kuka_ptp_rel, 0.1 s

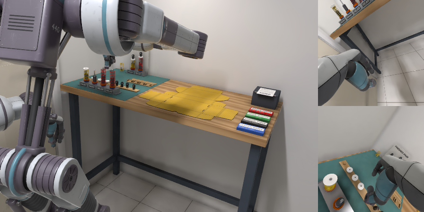R joints 96 27 -83 110 40 -83 74, 697 66 950, 0 0 -100, 99 14 0, 23, tips 24 28 133, 25 89 135, 9 54 92. L joints -22 25 -17 140 -16 -58 36, 274 169 689, 0 0 -100, -100 0 0, 20, tips 22 -38 153, 30 -78 154, 6 -78 154. Torso joints 474. Base. Camera -753 -479 1333, 92 16 -36, 19 -98 6

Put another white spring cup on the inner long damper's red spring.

R: PTP_REL {A1 -0.41, A2 0.01, A3 -0.33, A4 -0.31, A5 -0.46, A6 0.41, A7 -0.16}
R: GRIP(23.3)
L: PTP_REL {A1 -0.08, A2 -0.03, A3 -0.03, A4 -0.11, A5 -0.06, A6 0.10, A7 0.03}
L: GRIP(20.2)
